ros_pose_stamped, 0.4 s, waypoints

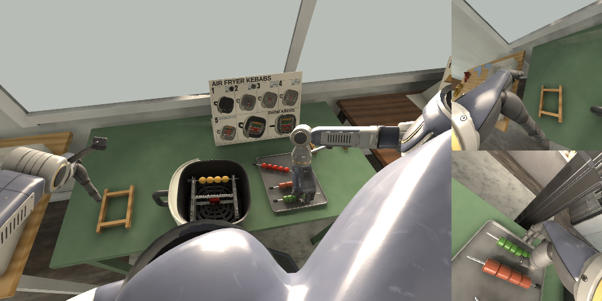R 237 -219 855, 0 0 -100, -95 32 0, 35, tips 14 22 124, 24 72 125, 6 72 125, -10 41 66, -21 39 59. L 503 402 1073, 0 0 -100, -97 -25 0, 96, tips 17 31 114, 23 -122 116, 4 -123 122, -14 -122 116, -34 -117 93. Base. Camera 79 195 1573, 53 -29 -80, -48 -88 0
right_pose: {position: {x: 0.2367, y: -0.2189, z: 0.8551}, orientation: {x: -0.581, y: 0.814, z: -0.002, w: 0.001}}
right_gripper: {position: 0.0352}
right_thumb: {thumb_x: 0.0145, thumb_y: 0.0221, thumb_z: 0.1243}
right_index: {index_x: 0.0238, index_y: 0.0722, index_z: 0.1253}
right_middle: {middle_x: 0.0062, middle_y: 0.0723, middle_z: 0.1250}
right_ring: {ring_x: -0.0097, ring_y: 0.0406, ring_z: 0.0660}
right_little: {little_x: -0.0214, little_y: 0.0390, little_z: 0.0591}
left_pose: {position: {x: 0.5027, y: 0.4021, z: 1.0729}, orientation: {x: 0.790, y: -0.613, z: 0.001, w: 0.001}}
left_gripper: {position: 0.0960}
left_thumb: {thumb_x: 0.0172, thumb_y: 0.0305, thumb_z: 0.1145}
left_index: {index_x: 0.0233, index_y: -0.1225, index_z: 0.1160}
left_middle: {middle_x: 0.0043, middle_y: -0.1228, middle_z: 0.1217}
left_ring: {ring_x: -0.0140, ring_y: -0.1223, ring_z: 0.1157}
left_little: {little_x: -0.0342, little_y: -0.1166, little_z: 0.0930}
base: {forward: 0.0000, left: 0.0000, turn_left: 0.000}

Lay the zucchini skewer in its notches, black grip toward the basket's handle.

right_pose: {position: {x: 0.2362, y: -0.2193, z: 0.8242}, orientation: {x: -0.581, y: 0.814, z: -0.002, w: 0.001}}
right_gripper: {position: 0.0358}
right_thumb: {thumb_x: 0.0146, thumb_y: 0.0217, thumb_z: 0.1243}
right_index: {index_x: 0.0238, index_y: 0.0724, index_z: 0.1252}
right_middle: {middle_x: 0.0061, middle_y: 0.0725, middle_z: 0.1250}
right_ring: {ring_x: -0.0097, ring_y: 0.0403, ring_z: 0.0654}
right_little: {little_x: -0.0215, little_y: 0.0390, little_z: 0.0585}
left_pose: {position: {x: 0.5026, y: 0.4019, z: 1.0730}, orientation: {x: 0.790, y: -0.613, z: 0.001, w: 0.001}}
left_thumb: {thumb_x: 0.0171, thumb_y: 0.0315, thumb_z: 0.1141}
left_index: {index_x: 0.0231, index_y: -0.1240, index_z: 0.1141}
left_middle: {middle_x: 0.0045, middle_y: -0.1223, middle_z: 0.1221}
left_ring: {ring_x: -0.0140, ring_y: -0.1221, ring_z: 0.1158}
left_little: {little_x: -0.0342, little_y: -0.1167, little_z: 0.0931}
base: {forward: 0.0001, left: 0.0000, turn_left: 0.000}
